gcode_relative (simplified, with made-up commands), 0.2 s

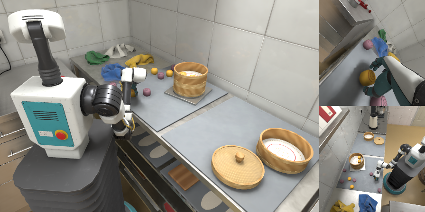R 518 -173 47, 27 -8 -96, 72 68 14, 59, tips 15 10 124, 24 84 126, 6 84 125, -10 41 66, -22 39 59. Base. Camera -637 -423 759, 81 6 -58, 8 -100 1

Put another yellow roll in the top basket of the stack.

G91 G1 X-0.5 Y0.3 Z-6.4 A0.0 B0.0 C0.0 S59.7
